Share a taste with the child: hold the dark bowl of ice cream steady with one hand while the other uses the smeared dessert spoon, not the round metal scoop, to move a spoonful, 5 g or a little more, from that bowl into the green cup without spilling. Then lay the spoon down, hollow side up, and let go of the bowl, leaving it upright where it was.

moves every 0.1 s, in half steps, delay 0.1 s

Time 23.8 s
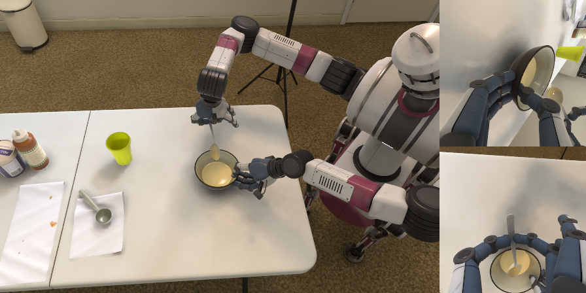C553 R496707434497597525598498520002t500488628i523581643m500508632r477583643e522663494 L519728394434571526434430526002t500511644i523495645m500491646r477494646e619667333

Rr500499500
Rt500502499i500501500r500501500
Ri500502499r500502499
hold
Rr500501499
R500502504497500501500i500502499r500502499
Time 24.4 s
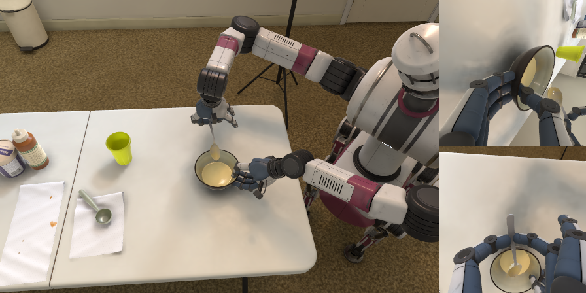C553 R496707434497597525598498520002t500488628i523583643m500508632r477582643e522663494 L519728394434571526434430526002t500511644i523495645m500491646r477494646e619667333

R499504513496500500500t500501500i500503499m500495497r500503498
R496508528491502496500i500504498r500504498
R493512547485502494500i500504498r500504498
R491518563479500494500i500503498r500504498
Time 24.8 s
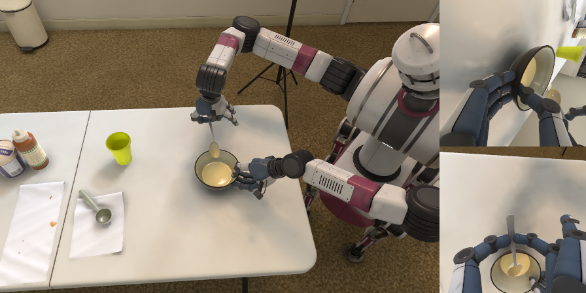C553 R495709439499598519598498519002t500488628i523586641m500508632r477586641e525667501 L519728394434571526434430526002t500511644i523495645m500491646r477494646e619667333

R489522573477500493500i500503498r500503498
R488532572475502493500e548554572
R489542562477502493500i500502499r500502499e551540564 Le501496503
R494554549479502494500 Li500506497m500511495r500507497
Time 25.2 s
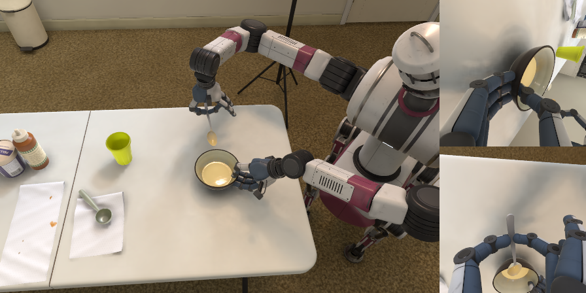C553 R493715453503600501598496519002t500488628i523589639m500508632r477589639e535678516 L519728394434571526434430526002t500512644i523495645m500491646r477493646e619667334

R496568533482500495500
R496574516484500496500
R499576508488500498500
R500570504492502499500m500495496
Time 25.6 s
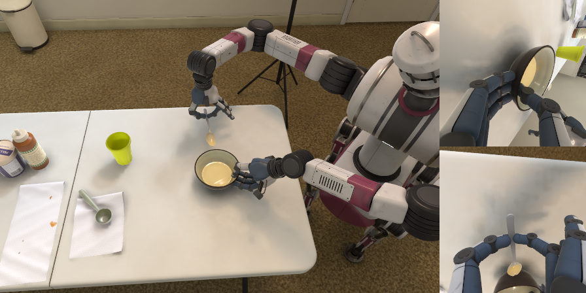C553 R492731458507599490598495519002t500488628i523590639m500508632r477590639e541683522 L519728394434571526434430526002t500511644i523495645m500492646r477494646e619667333

R499560502494500498500i500499500m500494495r500498501
R499546502t500502499i500498501m500493495r500497502
R500532500i500497502r500496502
R500520500i500496503r500496502
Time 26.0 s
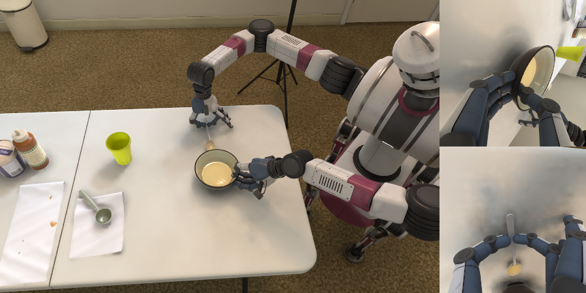C553 R492741458508599487598495519002t500488628i523589639m500508632r477588640e542684523 L519728394435571526434430526002t500511644i523495645m500492646r477494646e619667333

R502512501i500496502m500494496
R502510501499502502500i500496502m500493495
R502510501r500499501
Ri500494503
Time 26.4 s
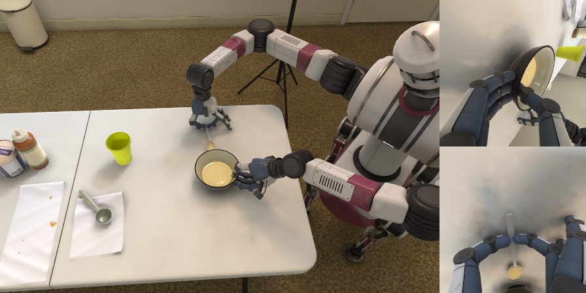C553 R492741458509599488598494519002t500487628i523590638m500508631r477585642e542683523 L519728394434571526434430526002t500511644i523495645m500492646r477494646e619667334

hold
Ri500495503
Ri500496503
R502510501501500498500
R502510501501498492500
